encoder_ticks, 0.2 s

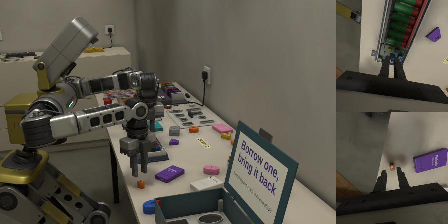R joints 130 69 -122 104 -76 92 -103, 407 -362 860, 0 0 -100, 72 70 0, 28. L joints 101 -10 -81 64 97 -101 2, 426 -115 887, -1 0 -100, 95 30 -1, 13. Torso joints 230. Base. Camera 516 -1533 1430, -1 95 -30, 100 0 -3
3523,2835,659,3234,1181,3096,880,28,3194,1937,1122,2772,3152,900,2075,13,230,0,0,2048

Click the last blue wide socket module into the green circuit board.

3523,2836,659,3234,1181,3096,880,28,3183,1919,1108,2747,3138,916,2035,0,230,0,0,2048
